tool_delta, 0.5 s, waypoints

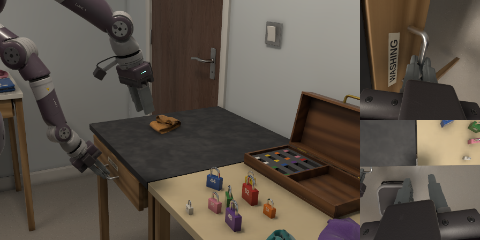R -88 313 1057, 25 96 13, 61 -5 -79, 30. L -252 631 1311, 57 77 30, -68 64 -37, 10. Base. Camera 1363, 1 31 95, 100 -2 0

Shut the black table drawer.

R500501500 L503488508501501502490 B500500500
